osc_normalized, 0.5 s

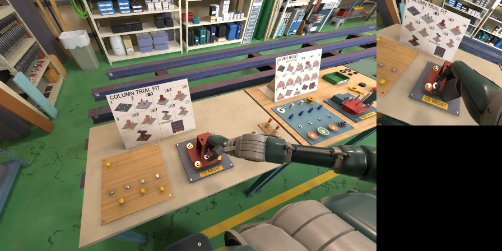R 377 -206 1023, 2 33 -94, 100 -2 1, 8, tips 15 28 125, 16 58 126, 7 44 68, -10 42 60, -21 40 55. Base. Head -20 49. Camera 124 -32 1558, 61 -22 -76, -34 -94 0

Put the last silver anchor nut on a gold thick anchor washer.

[0.040, -0.242, 0.083, 0.001, 0.000, 0.007, 1.00, 0.000, 0.000, 0.000, 0.000, 0.000, 0.000, 0.000, 0.000, 0.000, 0.000, 0.000, 0.000, 0.000, 0.000, 0.000, 0.000, 0.000, 0.000, 0.000, 0.000]
